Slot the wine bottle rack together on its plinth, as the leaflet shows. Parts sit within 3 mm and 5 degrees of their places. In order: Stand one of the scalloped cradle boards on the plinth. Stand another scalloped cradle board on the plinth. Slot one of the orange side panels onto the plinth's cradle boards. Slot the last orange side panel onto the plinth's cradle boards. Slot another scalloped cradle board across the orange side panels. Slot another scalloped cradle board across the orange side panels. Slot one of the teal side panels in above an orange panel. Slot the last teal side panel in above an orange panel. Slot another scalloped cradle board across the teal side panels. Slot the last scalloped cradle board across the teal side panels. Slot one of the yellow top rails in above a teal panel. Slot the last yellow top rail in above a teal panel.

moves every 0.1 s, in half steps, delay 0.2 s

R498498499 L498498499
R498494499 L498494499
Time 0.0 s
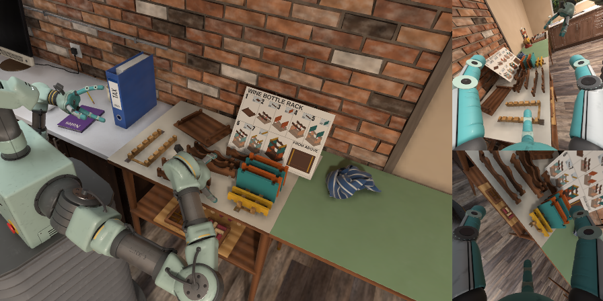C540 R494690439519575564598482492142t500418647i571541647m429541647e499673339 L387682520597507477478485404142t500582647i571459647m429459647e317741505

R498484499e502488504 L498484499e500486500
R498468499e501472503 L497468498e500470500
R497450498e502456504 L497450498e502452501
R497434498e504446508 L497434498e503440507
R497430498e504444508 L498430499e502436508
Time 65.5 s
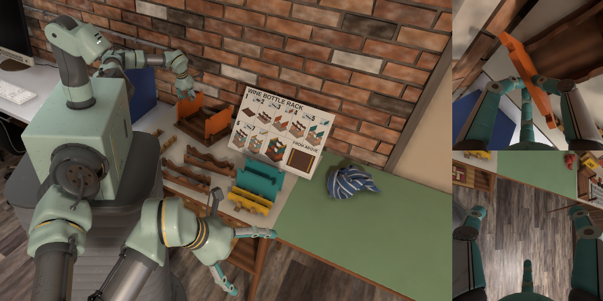C540 R519656352560575529560482422142t500418647i571541647m429541647e447639281 L469721611519595524575501434006t500516646i507494643m495494643e396653564

hold
hold
hold
L498496499
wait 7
Lt500475484i493513492m507514492
Lt500491496i499505498m501505498
Lt500501500i502500500m498500500
Lt500502500i503499500m497499500
Lt500503499i504499500m496499500
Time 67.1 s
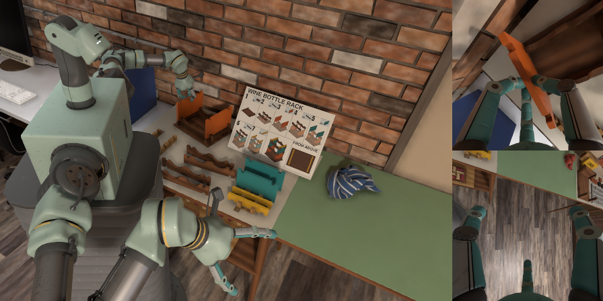C540 R519656352560575529560482422142t500418647i571541647m429541647e447639281 L469721611519595524575501434006t500516646i507494643m494494643e396653564

Lt500503499i504498500m496498500
Lt500510500i514494502m485493502
Li513494503m486494503
Lt500506501
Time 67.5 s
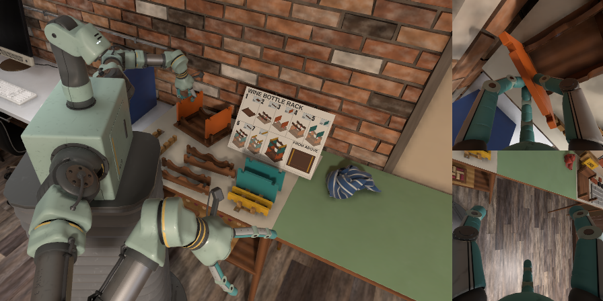C540 R519656352560575529560482422142t500418647i571541647m429541647e447639281 L469720611519595524575501434014t500520646i510492643m491492643e396653564

Lm494498502
L497494498t500499500
L497478498i502499501
L498456499
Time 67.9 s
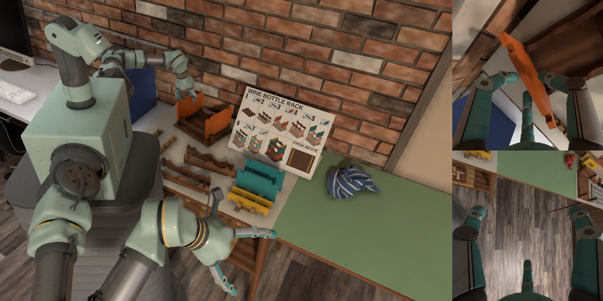C540 R519656352560575529560482422142t500418647i571541647m429541647e447639281 L469720611519595524575501434038t500528646i522487646m478487646e396653565

L498422496
L500396490500496500500e493474503
L496396463500486500500e484478499
L496414432503474499500e481484496
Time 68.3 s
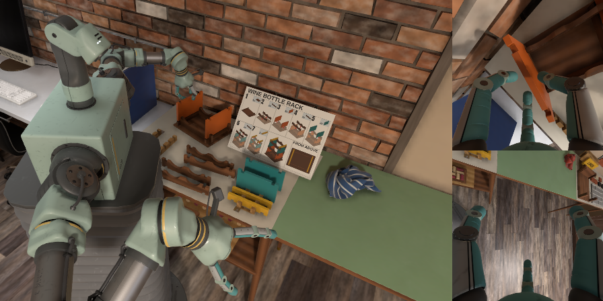C540 R519656352560575529560482422142t500418647i571541647m429541647e447639281 L469716611519595524575501434039t500528646i524486647m477486647e395651565

L493450396503460499500e476494493
L492482373506450499500e480500494
L491508361506442499500e497488501
L493522355506440499500e513474509
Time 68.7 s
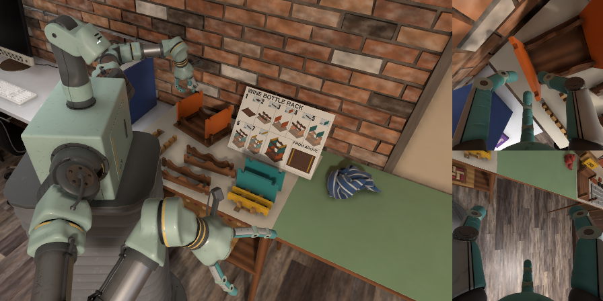C540 R519656352560575529560482422142t500418647i571541647m429541647e447639281 L469702603517595527582501443039t500528646i524486647m477486647e392648564

L492530352504440498500e532456517
L492534352504440498500e557458522
L494536353504438498500
L496536352504436498500
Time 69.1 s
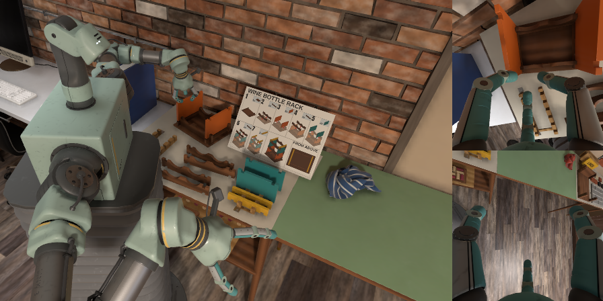C540 R519656352560575529560482422142t500418647i571541647m429541647e448639281 L468704582508594534595503470039t500528646i524486647m477486647e393646565

L500538355506432499500
L501538356506430499500
L503540357507426500500
L507540358506424502500
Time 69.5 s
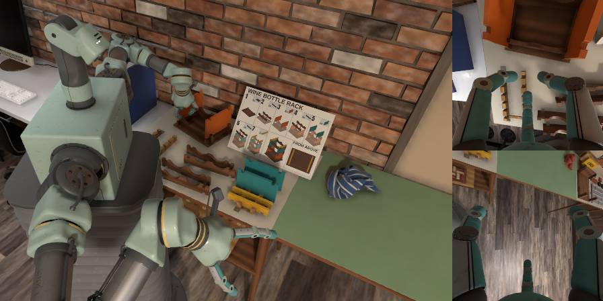C540 R519656352560575529560482422142t500418647i571541647m429541647e447639281 L467710559497593537600502502039t500528646i524486647m477486647e408640569

L512544361506422502500e712506463
L517546361506418502500e696524450
L520550361506416502500e675544438
L521552362505414503500
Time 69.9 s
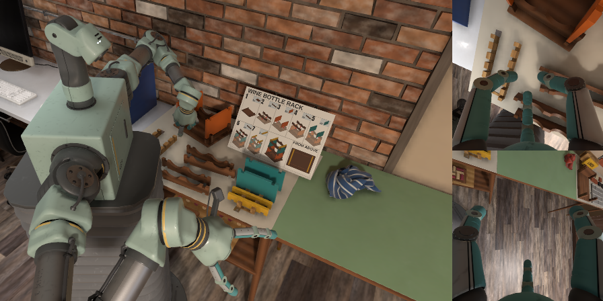C540 R519656352560575529560482422142t500418647i571541647m429541647e447639281 L469717538482591537592502540039t500528646i524486647m477486647e440637568

L522558372505420503500
L521564388505428503500
L515564418503448502500
L508558450502466501500
